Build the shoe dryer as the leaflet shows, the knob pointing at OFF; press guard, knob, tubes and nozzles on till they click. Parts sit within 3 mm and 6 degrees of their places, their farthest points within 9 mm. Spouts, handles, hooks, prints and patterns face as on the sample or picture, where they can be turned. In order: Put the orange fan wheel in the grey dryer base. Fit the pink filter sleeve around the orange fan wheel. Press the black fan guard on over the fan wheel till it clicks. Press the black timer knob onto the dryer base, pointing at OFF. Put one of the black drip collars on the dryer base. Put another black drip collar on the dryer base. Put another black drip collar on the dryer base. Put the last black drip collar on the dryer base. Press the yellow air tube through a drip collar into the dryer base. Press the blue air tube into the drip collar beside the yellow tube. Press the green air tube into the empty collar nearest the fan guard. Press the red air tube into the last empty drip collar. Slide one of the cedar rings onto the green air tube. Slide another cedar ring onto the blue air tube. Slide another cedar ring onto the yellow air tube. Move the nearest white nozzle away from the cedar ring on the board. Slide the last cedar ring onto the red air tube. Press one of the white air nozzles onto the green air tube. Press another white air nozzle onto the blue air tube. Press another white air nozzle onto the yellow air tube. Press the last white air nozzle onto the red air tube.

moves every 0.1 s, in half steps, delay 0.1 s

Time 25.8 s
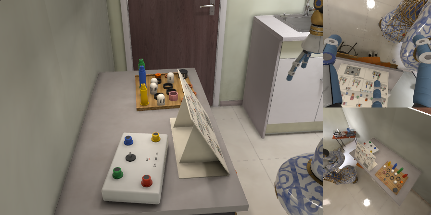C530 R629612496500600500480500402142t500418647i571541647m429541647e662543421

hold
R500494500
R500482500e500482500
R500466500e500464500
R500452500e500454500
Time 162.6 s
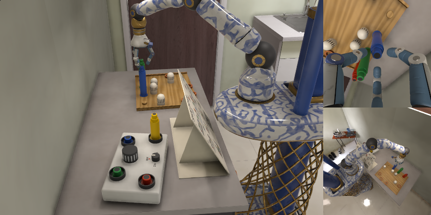C530 R469639596500600499401499488045t500469646i527515646m474516646e530552548

R500538500
R500524500
R500510500
R500504500
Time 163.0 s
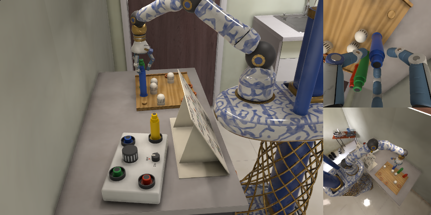C530 R469646596500600499401499488045t500469646i527515646m474516646e529555549

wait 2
Rt500502500i498499500m501499500
Rt500504500i496498500m503498500
hold
Rt500504500i496498500m503498500
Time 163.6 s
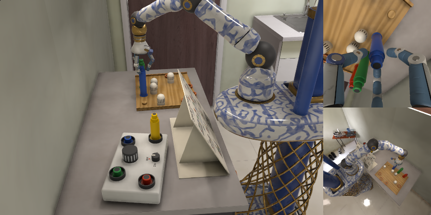C530 R469646596499600499401499488043t500471646i525515646m474515646e529555549

Rt500504500i496498500m503498500
Rt500504500i497498500m503498500
Rt500504500i496498500m503498500
Rt500504500i496498500m503498500
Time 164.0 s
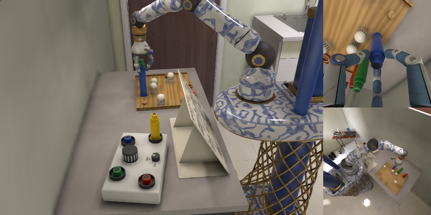C530 R469646596499600499401499488033t500476646i521512646m478513646e529555549

Rt500504500i496498500m503498500
Rt500504500i496498500m503498500
Rt500499500i501500500m503498500
Rt500506498i492495497m507496497
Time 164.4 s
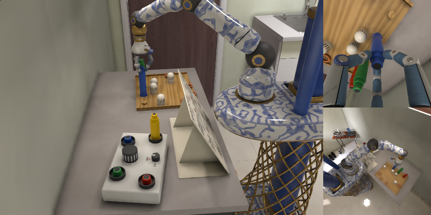C530 R469646596499600499401499488026t500480647i518511647m481511647e529555549

Rt500517491i478487486m521488487
Rt500527484i467481475m531482477
R500496500t500521489i474484482m525486484
R500488500m525486484
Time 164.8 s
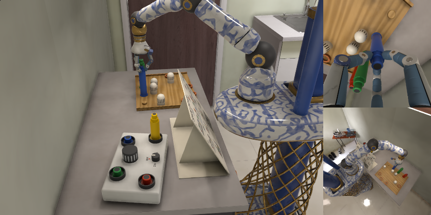C530 R469646596499600499401499488023t500482645i516510646m482510646e529555549

R500476500
R501466497
R501458491
R498460468t500522487i471483479m529484480
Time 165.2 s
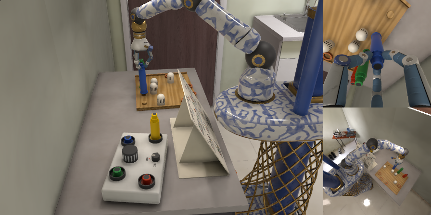C530 R469641595499600499401499488023t500482645i516510646m482510646e530553548

R496466441t500525485i468481475m532482476
R496472415t500528483i465479471m534481473
R495474403
R495476396t500527484
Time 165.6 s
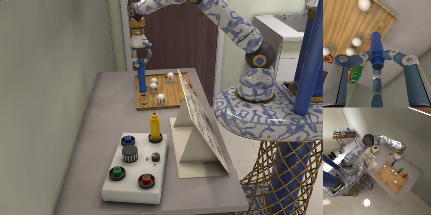C530 R468634582499600499401499487022t500482645i516510646m482510646e532547541

R494478395
R494480395
R492482395
R494482395
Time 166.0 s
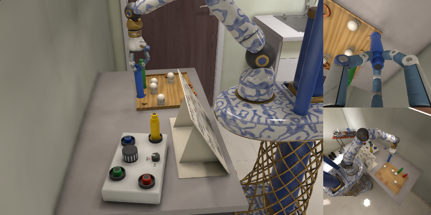C530 R467630559499600499401499488022t500482645i516510646m482510646e536539530

R494482395499498498500
R495482396
R494484395
R494484395
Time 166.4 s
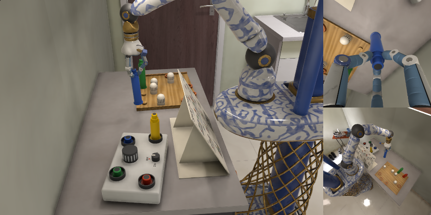C530 R466626537500600499401500487022t500482645i516510646m482510646e540536520

R494486395
R495486396
R494486395
R494486395e502506456
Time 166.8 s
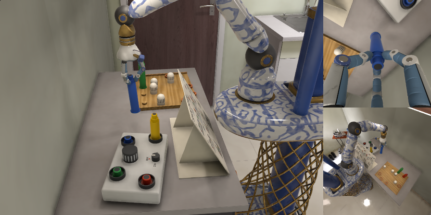C530 R465623514500600500401500487022t500482645i516510646m482510646e542534512

R494490395
R493492393m535481472
R493494397
R494498405
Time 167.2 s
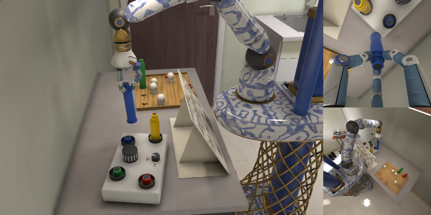C530 R464621492501600500401501487022t500482645i516510646m482510646e541536503

R497504417
R497512445
R499516470
hold
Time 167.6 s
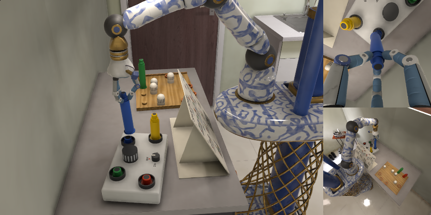C530 R463623477501600500401501487022t500482645i517510646m482510646e540540496

R499502498
hold
R500500500
R500502500
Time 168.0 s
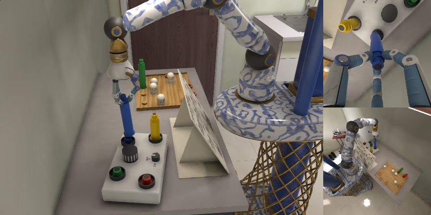C530 R463624476501600499401501487022t500482645i517510646m482510646e539540495

R500510500499500507500
R501520502497500510500
R503522501499500507500
R502522499500500504500t500526485i464480471
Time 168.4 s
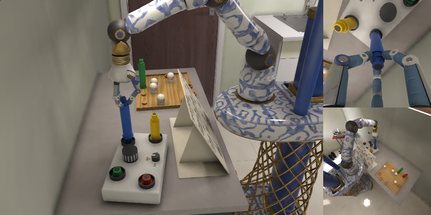C530 R463627476496600498401496487022t500482645i517510646m482510646e540539496

R500528500
R501530502
R500530500t500521489i469483478m530484479
R500524500t500517492i473485482m527487483
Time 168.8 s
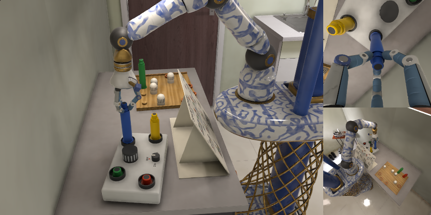C530 R463633476495600498401495487022t500482645i516510646m482510646e540540495

R500526500t500519491i471484480m528486481
R498530501t500523486i470482477m530483478
R498532501t500526485i467480474m533481475
Rt500527483i465479472m534480473
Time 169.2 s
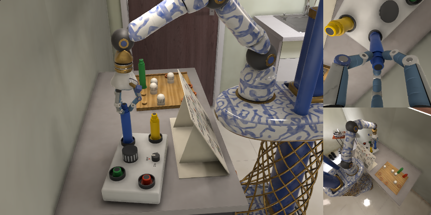C530 R463633476494600498401494487022t500482645i517510645m482510645e539540495

Rt500527484
hold
R500528500
R500520500
R500512500
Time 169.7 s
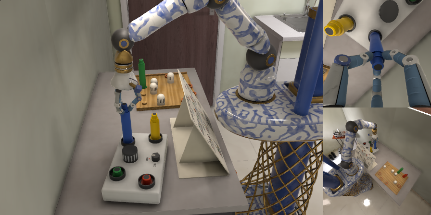C530 R463633476494600498401493487021t500484644i517510645m482510645e539540495

R500502500
R500496500
R500494500
hold
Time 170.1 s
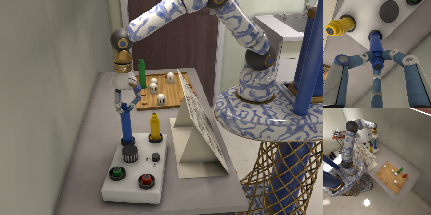C530 R463633476495600498401495487022t500483644i516510646m482510645e540540495

hold
Rt500514493i481488489m519489489
Rt500501500i500499500m500499500
Rt500499500i501500500m499500500
Ri501501500m498501500
R500498500t500499499i501501499
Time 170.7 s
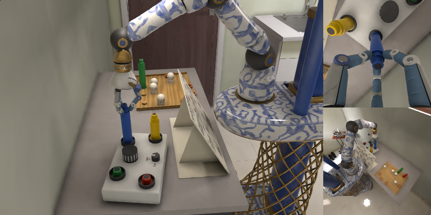C530 R463633476495600498401495487027t500480646i518511647m481511646e540540495

Rt500499499i502501499m498501499
Rt500491500i508504500m493504500
Rt500489501
Rt500491501m495503501
Rt500496501
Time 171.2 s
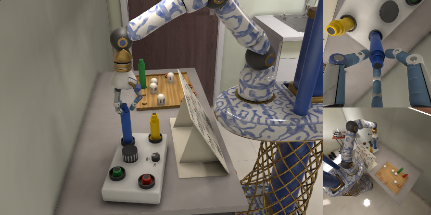C530 R463632476495600498401495487040t500473645i524514646m475514646e540540495

R500492500
R500480500
R500464504
R499448509
